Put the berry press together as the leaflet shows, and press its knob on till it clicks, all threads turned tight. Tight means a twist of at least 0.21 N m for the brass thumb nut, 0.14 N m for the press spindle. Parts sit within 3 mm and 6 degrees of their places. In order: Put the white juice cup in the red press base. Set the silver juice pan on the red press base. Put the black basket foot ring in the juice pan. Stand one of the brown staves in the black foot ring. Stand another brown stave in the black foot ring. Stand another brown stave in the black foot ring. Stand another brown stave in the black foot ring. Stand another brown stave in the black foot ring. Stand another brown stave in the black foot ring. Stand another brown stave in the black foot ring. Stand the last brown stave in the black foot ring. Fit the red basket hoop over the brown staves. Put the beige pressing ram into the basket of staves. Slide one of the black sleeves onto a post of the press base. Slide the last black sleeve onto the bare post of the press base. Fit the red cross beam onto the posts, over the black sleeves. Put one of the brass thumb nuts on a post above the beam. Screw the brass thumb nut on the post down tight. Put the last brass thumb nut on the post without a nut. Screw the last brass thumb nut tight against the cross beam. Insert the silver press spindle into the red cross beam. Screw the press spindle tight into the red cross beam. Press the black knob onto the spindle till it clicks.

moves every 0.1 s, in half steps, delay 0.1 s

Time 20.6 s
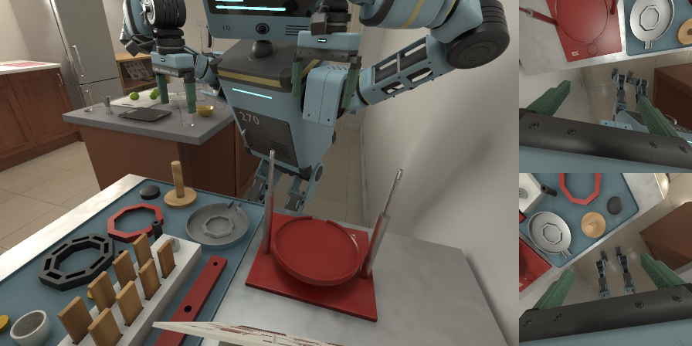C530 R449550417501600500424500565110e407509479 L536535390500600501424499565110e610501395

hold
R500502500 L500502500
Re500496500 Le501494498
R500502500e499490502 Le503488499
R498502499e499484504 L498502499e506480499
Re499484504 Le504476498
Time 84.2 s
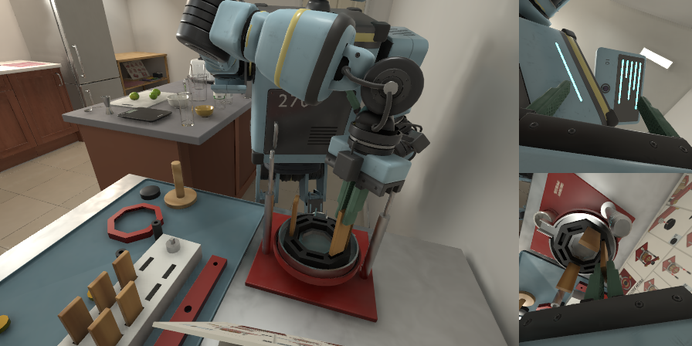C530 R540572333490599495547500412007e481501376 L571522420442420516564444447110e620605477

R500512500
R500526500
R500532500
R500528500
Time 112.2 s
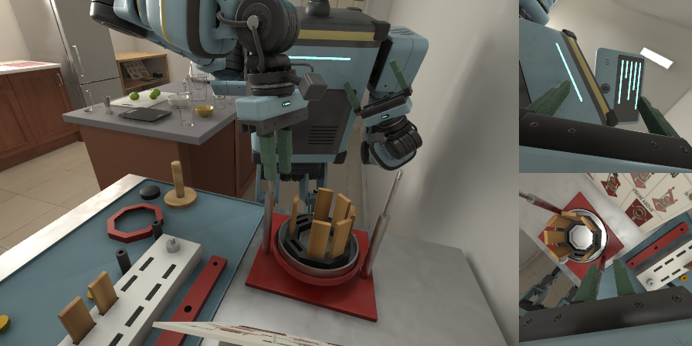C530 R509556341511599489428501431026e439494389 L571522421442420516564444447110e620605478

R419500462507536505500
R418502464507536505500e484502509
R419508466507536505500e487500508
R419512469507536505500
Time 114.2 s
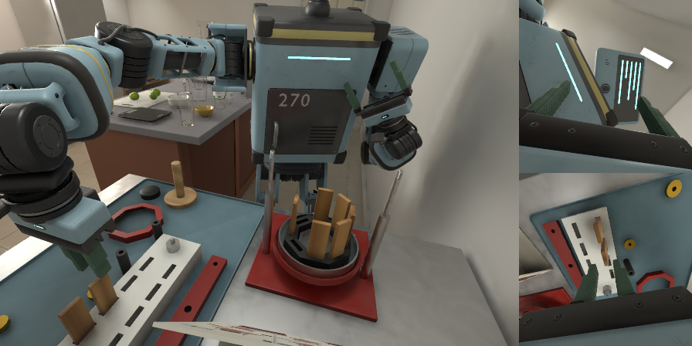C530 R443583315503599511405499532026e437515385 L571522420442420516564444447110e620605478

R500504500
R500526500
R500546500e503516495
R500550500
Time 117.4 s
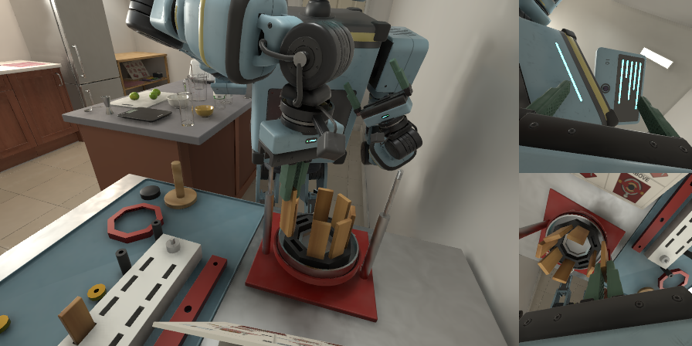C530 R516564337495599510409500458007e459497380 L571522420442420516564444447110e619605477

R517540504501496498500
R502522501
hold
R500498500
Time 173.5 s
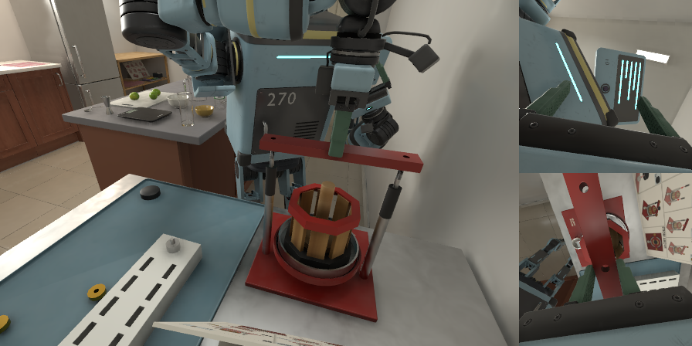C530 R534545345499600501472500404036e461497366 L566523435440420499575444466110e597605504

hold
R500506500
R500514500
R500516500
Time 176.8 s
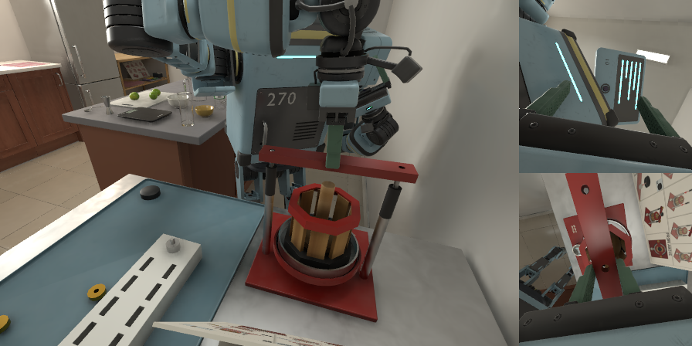C530 R534550345509600498472501404036e455501366 L566522436440420499575444466110e597605504

R500506500
R500512500
R500510500
hold
hold
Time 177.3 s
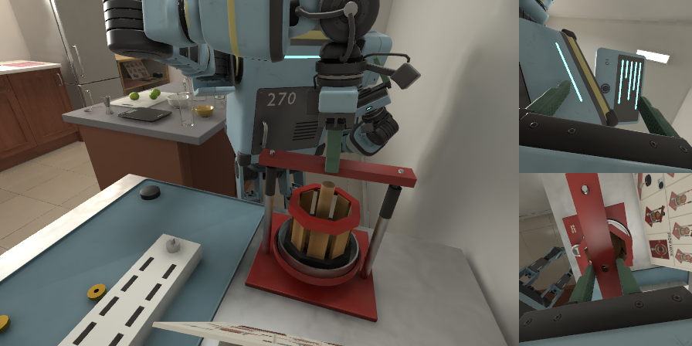C530 R534552345509600498472501404036e455501366 L566522436440420499575444466110e597605504

R500508500
R500518500
R499514502
hold
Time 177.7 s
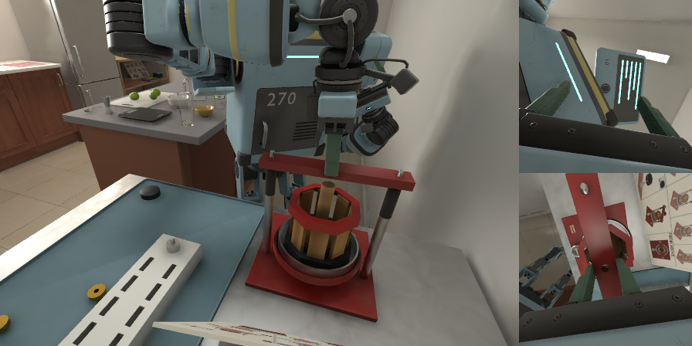C530 R534554345509600498472501404036e455503366 L566522436440420499575444467110e597605504

hold
R500502500500500500514
hold
hold
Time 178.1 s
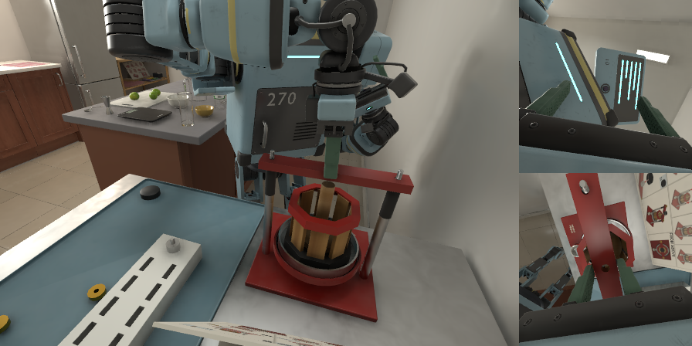C530 R534555345509600498472501404046e455503365 L566522436440420499575444467110e597605504

hold
R500494500
R491470499
R478444497500498500500
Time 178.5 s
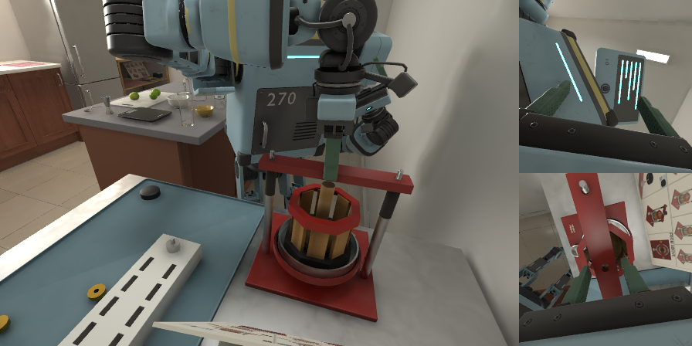C530 R534555345509600498472501404050e455503365 L566522436440420499575444466110e597605504

R448446491499492502500e461478515
R418464485501486503497e436488519
R402486484501486503500e426504520
R397504480501486503500e423516520
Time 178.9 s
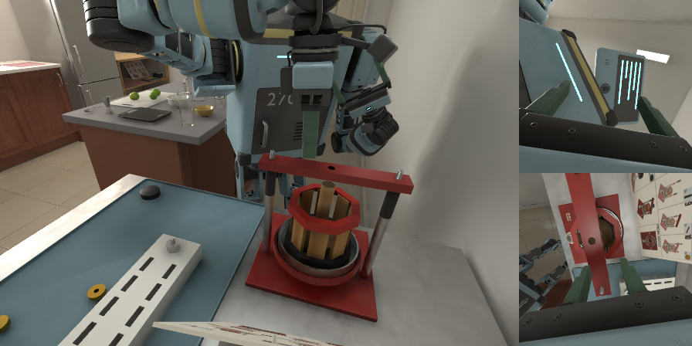C530 R521544342508600499479500402047e447499368 L566522436440420499575444467110e597605504

R401522481501484503500e427524522
R405534483501484503500e430528525
R409542484501484503500
R412554483502484504500
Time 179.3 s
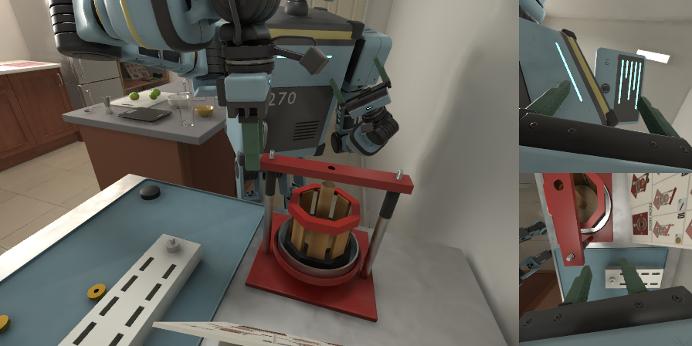C530 R499549338507600499490500400047e430504373 L566522436440420499575444467110e597605504

R414554485501484503500
R415556486501486503500
R418558485501486503500
R418558485499484502500e460520531
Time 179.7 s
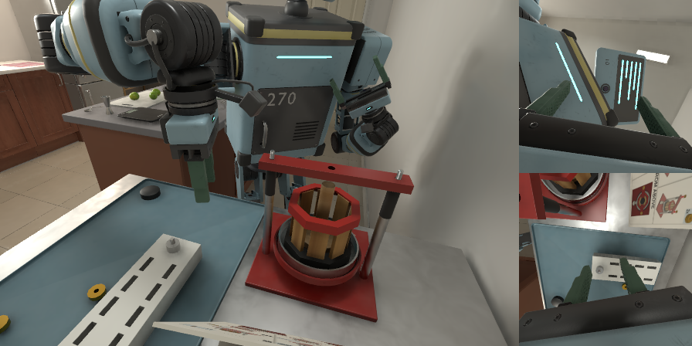C530 R480562335504600501502501400047e417512379 L566522436440420499575444466110e597605504

R418558485498484503500
R418558485499486504500
R418562485501486503500
R416562484499484502500
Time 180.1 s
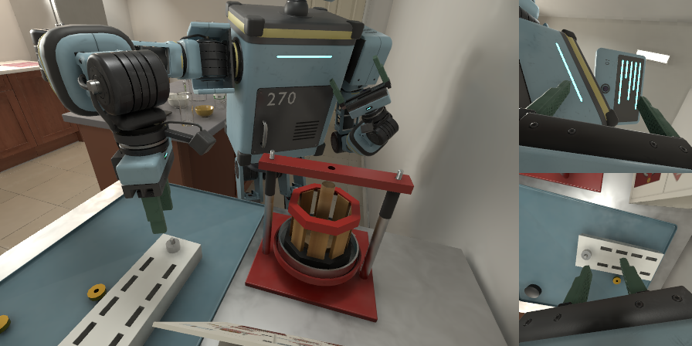C530 R462575332502600501514501401047e409517386 L566522436440420499575444466110e597605504

R418562485499484502500
R421560485499486502500
R423562486498486503500
R424564487499486504500
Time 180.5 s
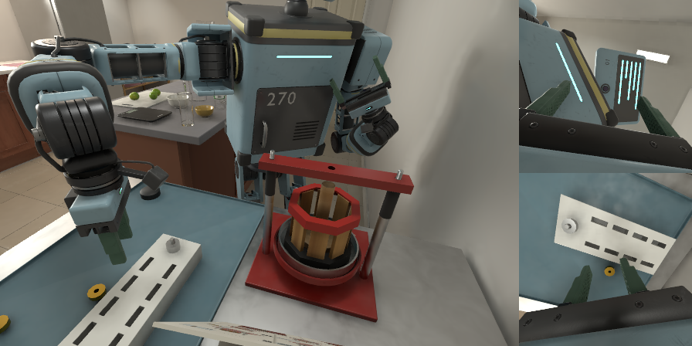C530 R444589328501600501526501403047e403522392 L565522436440420499575444466110e597605504

R431566487501488503500
R443564488499492502500
R466554493499496502500
R485538497e503502495
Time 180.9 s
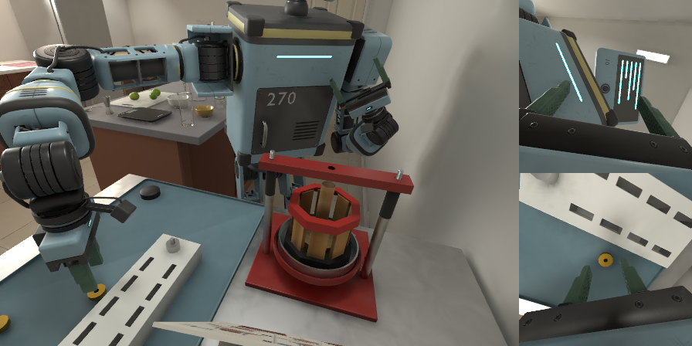C530 R429603326499600501533502406047e402526393 L565522436440420499575444466110e597605504

R498518499
R500504500
hold
hold
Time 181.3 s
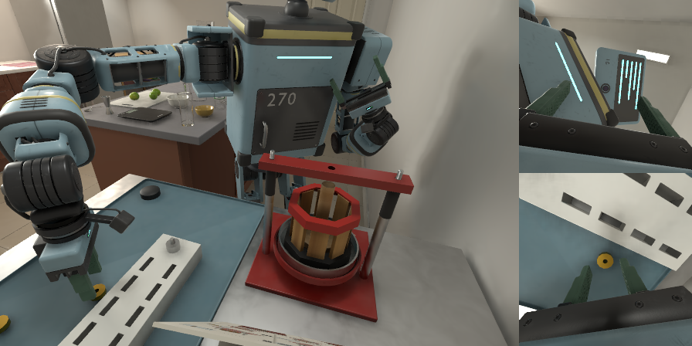C530 R429606326499600501534501406047e402526393 L566522436440420500575444467110e597605504

R502520501
R502536501
R500536500500498500500
R500526500
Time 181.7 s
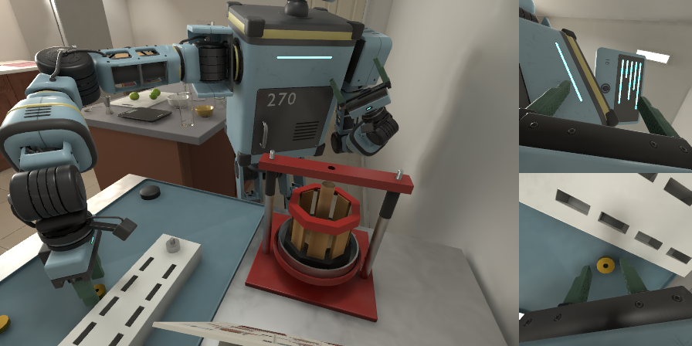C530 R429610326499600501534501406047e403527392 L566522436440420499575444466110e597605504

R500514500
R500504500
hold
R500500500500500500470
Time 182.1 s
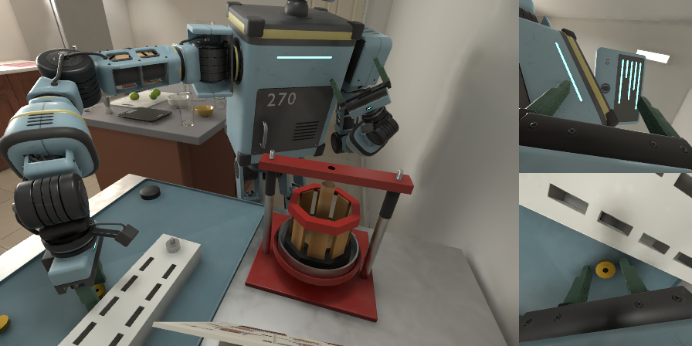C530 R429614326499600501534501406047e404528391 L566522436440420499575444466110e597605504

hold
hold
hold
R502494501
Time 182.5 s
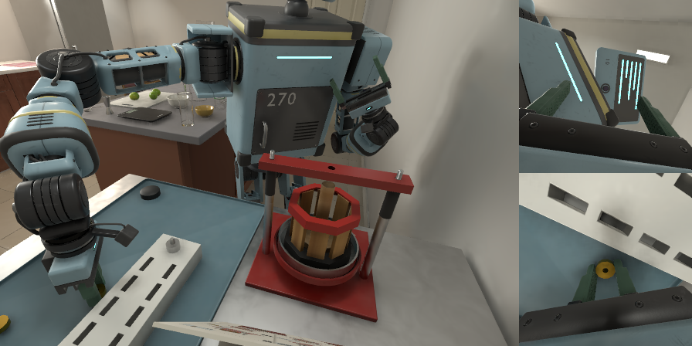C530 R429614326499600501534501406029e404528391 L566522436440420499575444466110e597605504

R507464500500496500500
R514434500500490500500
R530422501500478500500
R545426502500468500500
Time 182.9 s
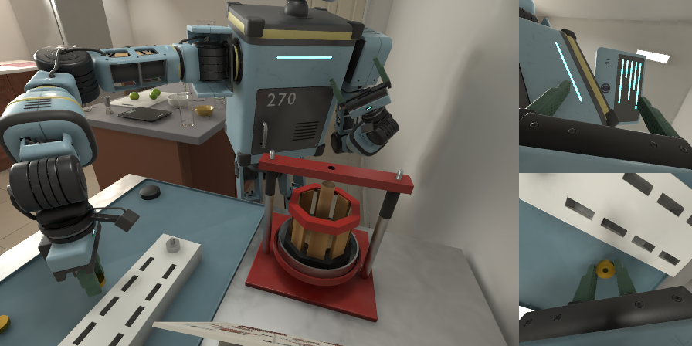C530 R431605326499600501540501408029e402527393 L565522436440420500575444467110e597605504

R558434501500462500500
R565442501501462498500e515480481
R571446502501462498500
R574450502500462500500
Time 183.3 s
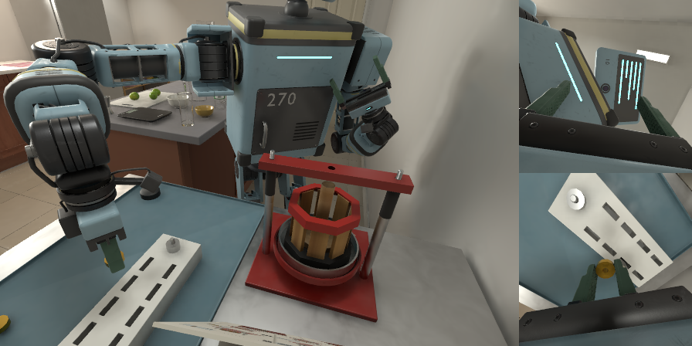C530 R444590326500600500564501423029e404523391 L566522436440420499575444466110e597605504

R575454503500462500500
R577456501500464500500
R577458501500464500500
R577460501500462500500
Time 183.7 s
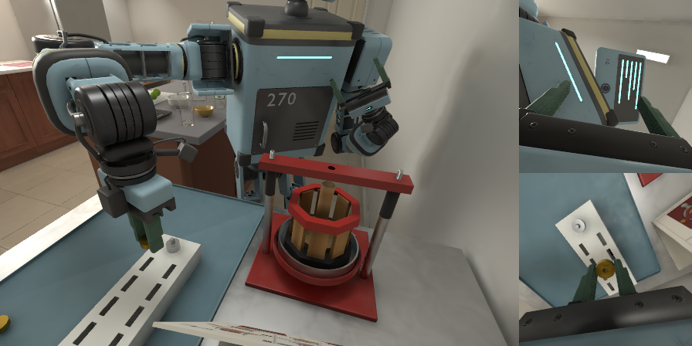C530 R461580327499600500583501444029e410520385 L565522436440420499575444466110e597605504

R578458503500462500500e541476468
R578458503500462500500e546474468
R577458501500462500500e549478468
R577460501501464498500e550480469
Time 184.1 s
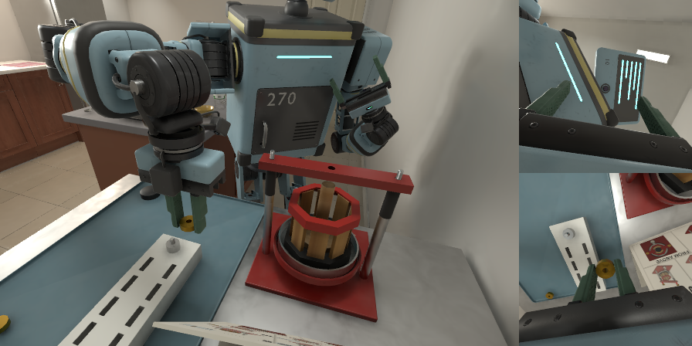C530 R478571327499600500596501471029e419515378 L565522436440420500575444467110e597605504

R571466502501464498500
R569468506500462500500
R571472510500462500500
R580472511500462500500
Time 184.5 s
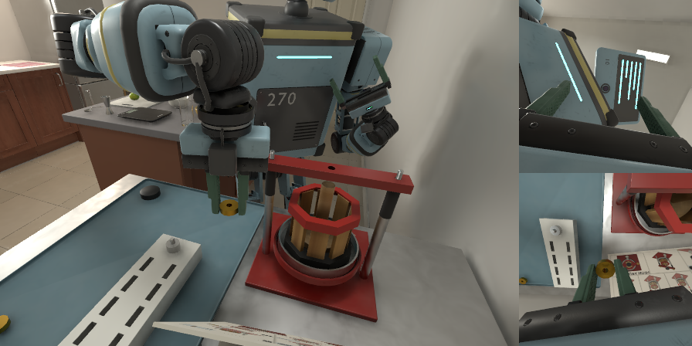C530 R492564328500600501600501495029e429511372 L565522436440420500575444467110e597605504

R581470512500462500500e561480479
R581470512500462500500e564478481
R581468512498464499500e567480483
R583470510498464499500e571484485
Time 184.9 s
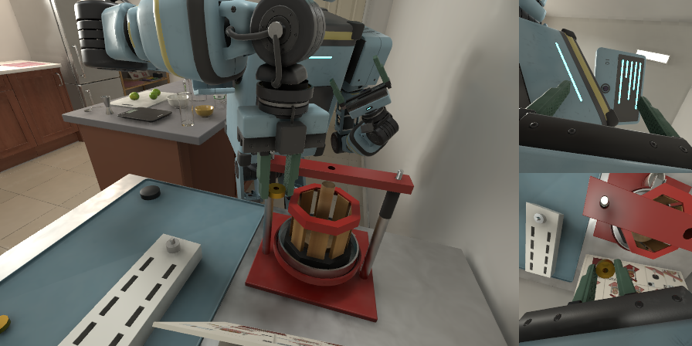C530 R512557331499600501596500528029e443508367 L566522436440420499576444466110e597605504

R581470509500462500500e573484489
R583472510500462500500e576486491
R583470510500462500500e575486496
R581472512500462500500e578486500
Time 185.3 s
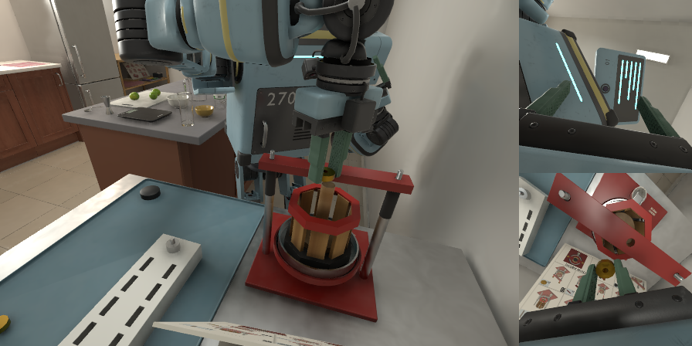C530 R528551333499600501586500551029e459504365 L566522436440420499576444466110e597605504

R583472513500464500500e580488504
R584474512498466499500e582488508
R585482510500470500500e587492514
R583486510500478500500e587496518
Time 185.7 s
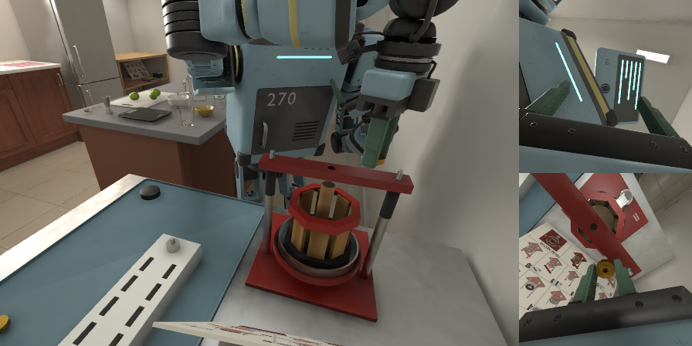C530 R547545336499600501568500573029e477501366 L566522436440420499576444466110e597605504

R558504508498488499500e557504512
R527522504e522510503
R507518500
R500506500501500498500
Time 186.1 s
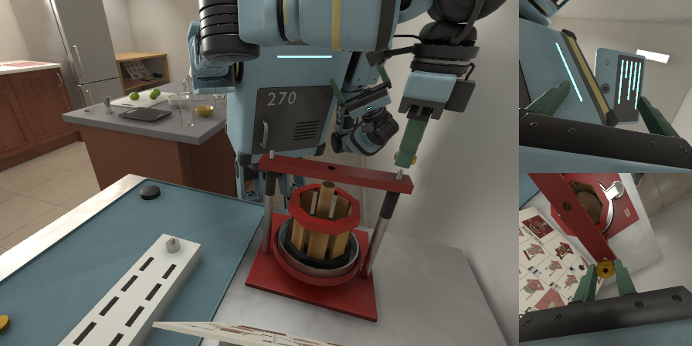C530 R560547337499600500560500580029e490502368 L566522436440420500576444467110e597605504

hold
hold
R500510500
R498522499
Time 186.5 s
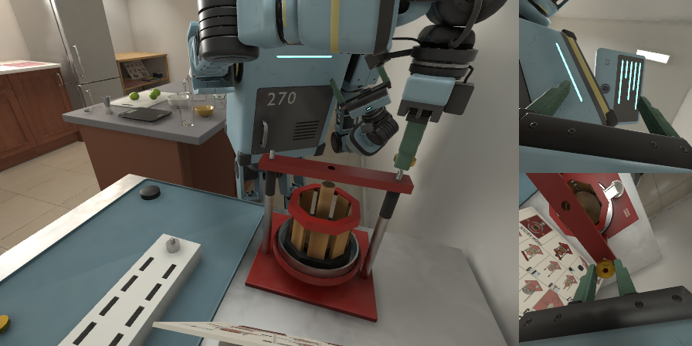C530 R560547337500600501560499580029e490502368 L566522436440420499576444466110e597605504

R498526499
R500520500
R500510500
R500502500
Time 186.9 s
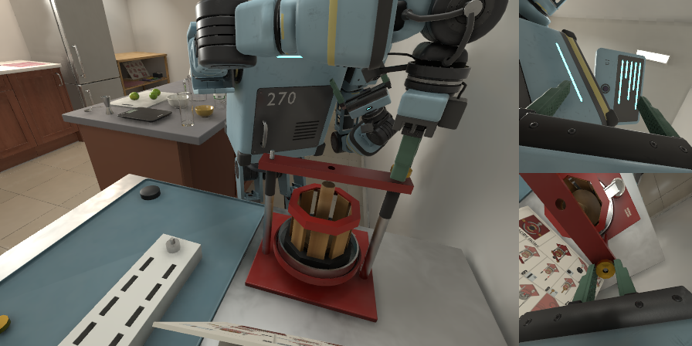C530 R560552337500600501560499580029e489505367 L566522435440420499575444466110e597605504

hold
hold
R500504500500544500500
R500504500500590500500e500492500
R500504500502606501500
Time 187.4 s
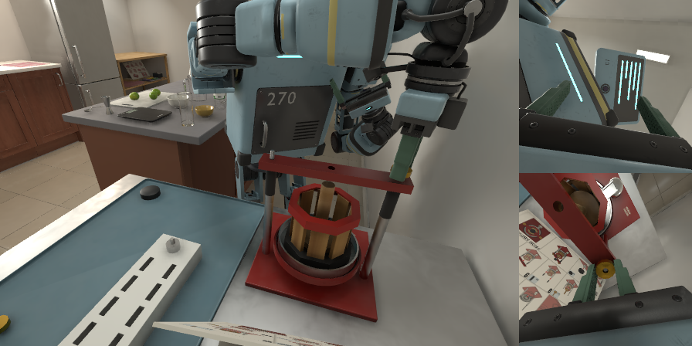C530 R560552337500600501563499578029e489505367 L566522436440420499575444466110e597605504

R500504500502606501500
R500504500500608500500e502490501
R500504500500608500500
R500504500500608500500
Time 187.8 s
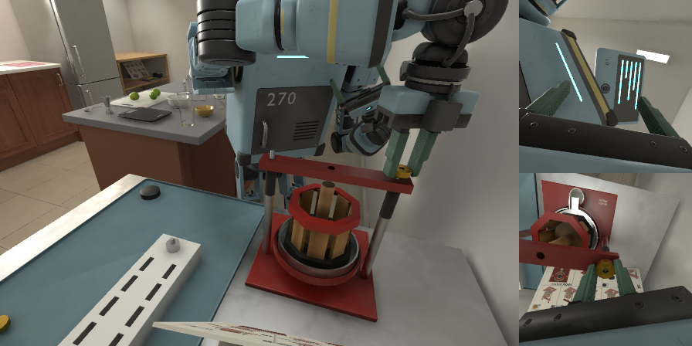C530 R560552337500600501600500500029e489503368 L565522436440420499575444466110e597605504

R500504500500608500500
R500504500502608501500e502490504
R500504500502606501500
R500504500500608500500
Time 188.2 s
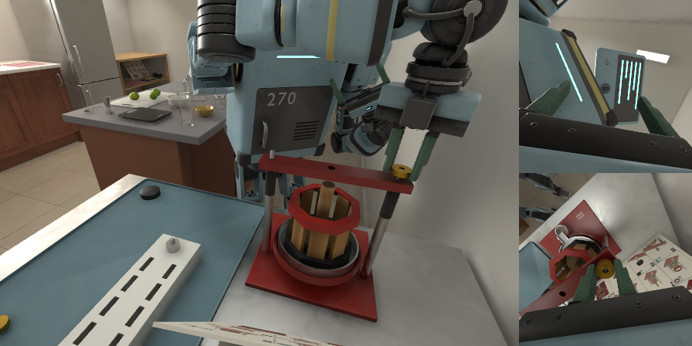C530 R560552337500600501576500435029e489501368 L566522436440420499575444466110e597605504

R500504500500608500500e501490503
R500504500502606501500
R500502500502608501500
R500502500500608500500e502488504
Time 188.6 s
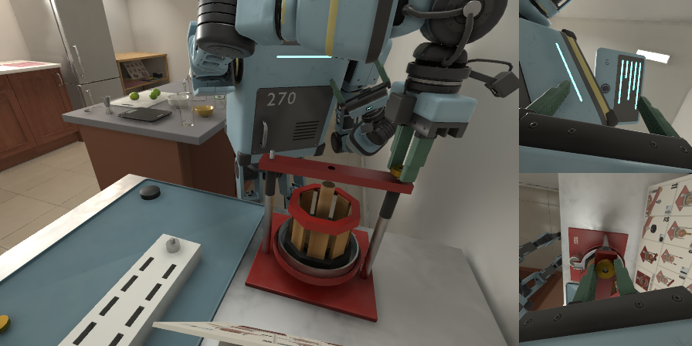C530 R560552337500600501495501400029e490499369 L565522436440420500575444467110e597605504

R500502500500606500500
R500504500500608500500
R500504500500608500500e502488504
R500504500500606500500
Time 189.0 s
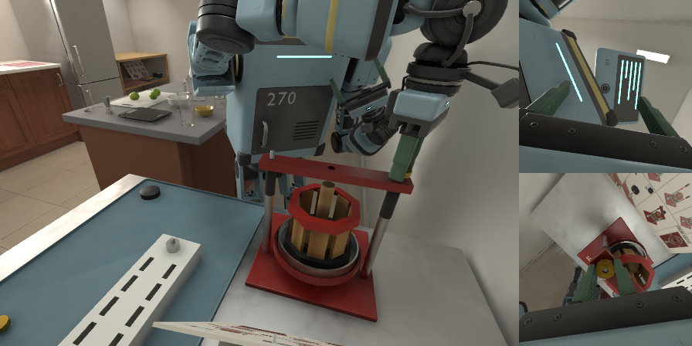C530 R560552337500600500424500435029e490497370 L566522436440420500575444467110e597605504

R500504500500606500500e503486507
R500504500500606500500
R500504500500606500500
R500504500500606500500e504486505
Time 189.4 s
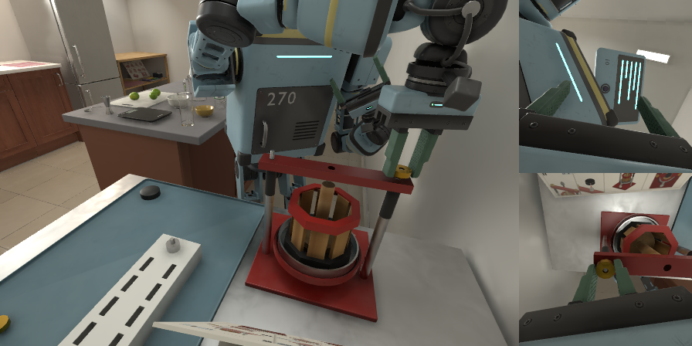C530 R560552337499600500400499501029e491494371 L565522436440420500575444467110e597605504

R500502500500606500500
R500502500500606500500
R500502500500608500500e506484509
R500502500500606500500
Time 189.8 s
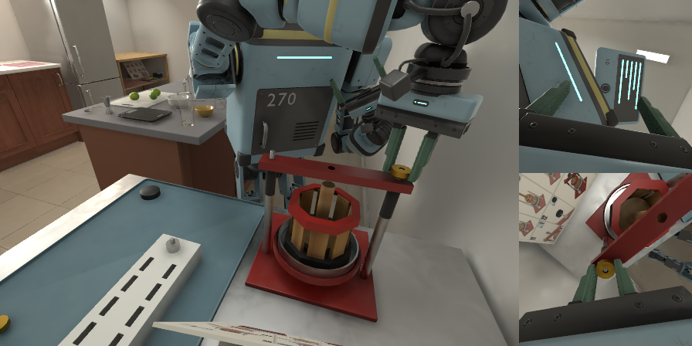C530 R560552337499600501439499579029e491492372 L566522436440420499575444466110e597605504

R500504500500590500510
R500504500500516500508
R500502500500436500500e498506496
R501498498500400500500
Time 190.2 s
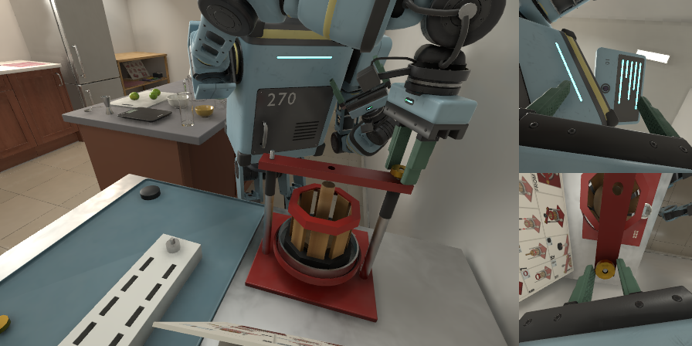C530 R560552338500600501491499600037e492490373 L566522436440420500575444467110e597605504

R500498500498394499500
R500500500500392500500e495512494
R500500500500392500500
R500502500500392500500
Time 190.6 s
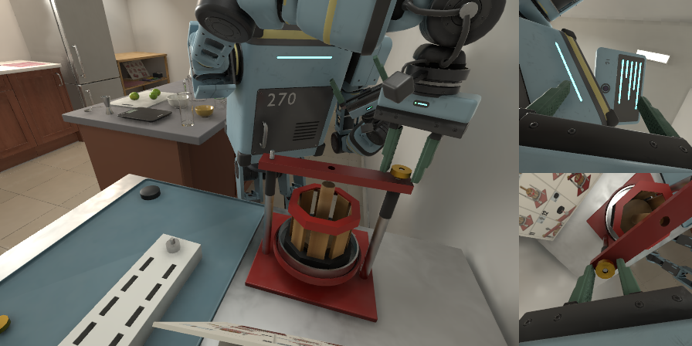C530 R560552337500600501420499560037e491492372 L565522436440420499575444467110e597605504

R500502500500394500500e498512496
R500500500500394500500
R502498501500392500500
R500504500502392501500e499514494
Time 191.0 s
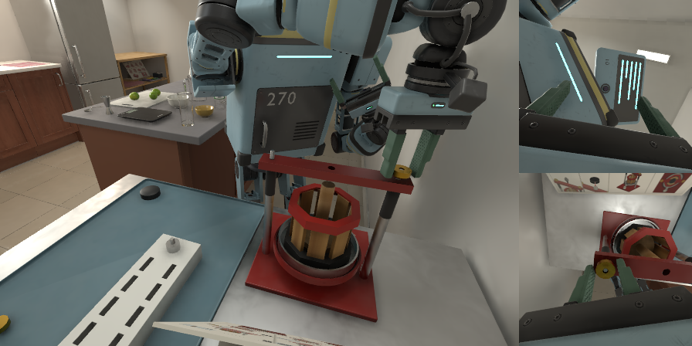C530 R560552337500600500401500483037e490495371 L565522436440420500575443467110e597605504

R499500497500394500500
R500500500500394500500
R500498500500392500500e498506499
R500500500500392500500
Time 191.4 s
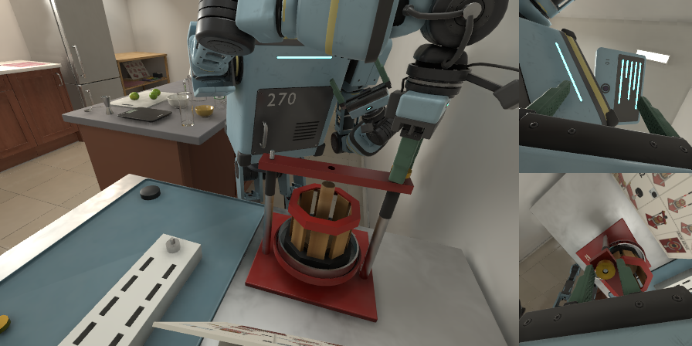C530 R560552337500600501445501417037e490499369 L566522436440420500575444467110e597605504

R500500500500392500500
R500502500500394500500e499510497
R500500500500394500500
R500500500498394499500
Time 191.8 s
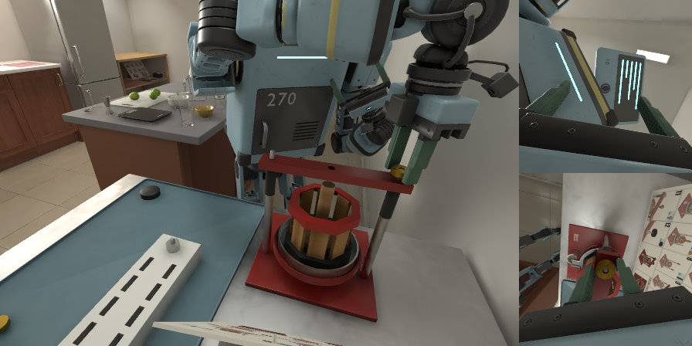C530 R560552337500600501514501401037e490500368 L566522436440420499575444467110e597605504

R500502500500392500500e498506499
R500500500500392500500
R500500500500392500500
R500502500500392500500e499508497
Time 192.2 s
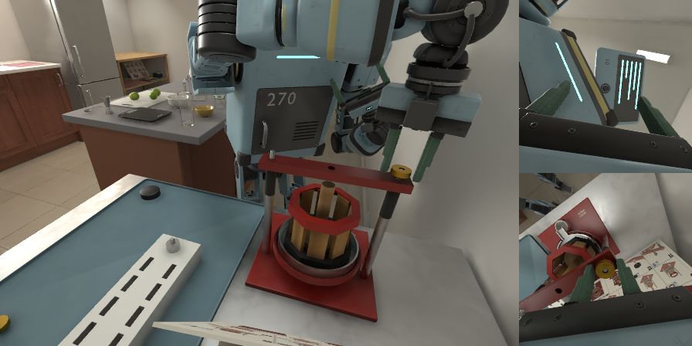C530 R560552337500600501581501442037e490502368 L565522436440420500575444467110e597605504

R500500500500394500500
R500498500500394500500
R500500500500392500500e500504500
R500502500500392500500
